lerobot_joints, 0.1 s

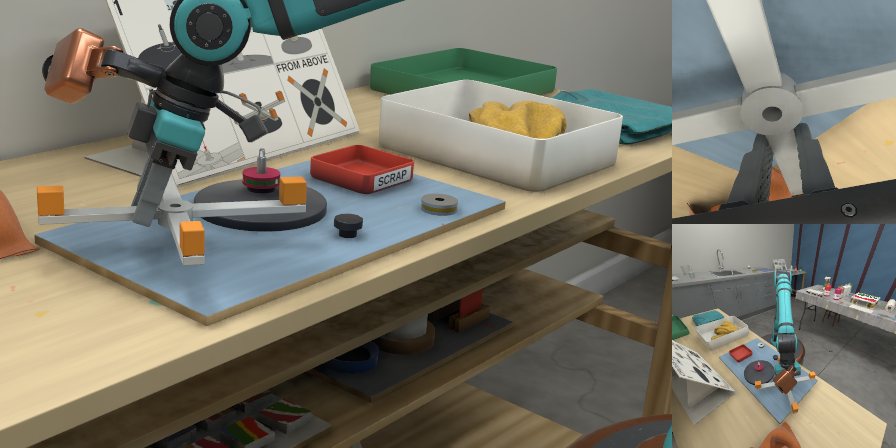R joints -12 10 100 5 50 -13, 801 173 60, 31 13 -94, -39 92 0, 21. Camera 456 1260 466, 11 -93 -34, -99 -13 5
{"j1.pos": -12.1, "j2.pos": 10.2, "j3.pos": 99.6, "j4.pos": 4.9, "j5.pos": 50.4, "j6.pos": -13.2, "grip.pos": 20}

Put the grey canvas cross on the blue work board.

{"j1.pos": -12.2, "j2.pos": 10.1, "j3.pos": 99.7, "j4.pos": 4.8, "j5.pos": 50.2, "j6.pos": -13.2, "grip.pos": 0}
